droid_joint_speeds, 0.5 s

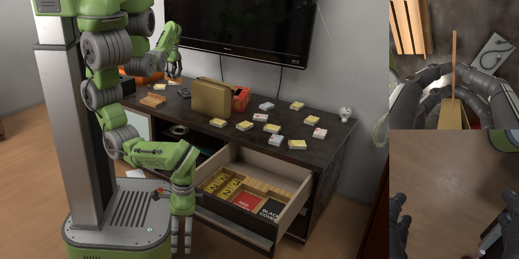R joints 42 -23 43 92 121 146 -11, 318 -415 545, 0 0 -100, 0 100 0, 126, tips 18 -74 147, 18 74 147, -18 74 147, -18 -74 147. L joints 81 -5 71 44 122 145 -83, 151 643 640, -1 -1 -100, 56 83 -1, 0, tips 18 6 146, 18 -7 146, -18 -7 146, -18 6 146. Torso joints 431. Base. Camera 405 -1143 1271, -7 88 -47, 100 8 0

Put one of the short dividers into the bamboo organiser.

[0.00, 0.00, 0.00, 0.00, 0.00, 0.00, 0.00, 0.00, 0.000, 0.000, 0.000, 0.000, 0.000, 0.000, 0.000, 0.000, 0.000, 0.000, 0.000, 0.000, -0.52, 0.92, -0.48, -0.41, -0.04, 0.06, 0.39, 1.00, 0.000, 0.000, 0.000, 0.000, 0.000, 0.000, 0.000, 0.000, 0.000, 0.000, 0.000, 0.000, 0.000, 0.000, 0.000, 0.000]
